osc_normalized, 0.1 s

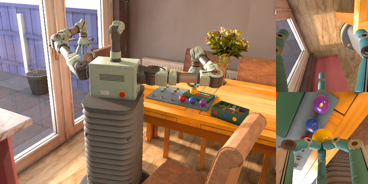R 296 -475 934, -2 0 -100, -93 36 2, 5, tips 0 -10 133, 10 5 132, -9 5 132. L 520 392 1043, 0 0 -100, 0 -100 0, 142, tips 0 82 147, 71 -41 147, -71 -41 147. Base. Camera -1516 -424 1619, 91 17 -38, 19 -98 1

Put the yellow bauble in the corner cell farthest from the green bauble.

[-0.072, -0.134, -0.001, -0.007, 0.003, -0.052, 1.00, 0.000, 0.000, 0.000, 0.000, 0.000, 0.000, 0.000, 0.000, 0.000, 0.000, -0.002, 0.000, 0.000, 0.000, 0.000, -1.00, 0.000, 0.000, 0.000, 0.000, 0.000, 0.000, 0.000, 0.000, 0.000, 0.000, 0.000, 0.000]
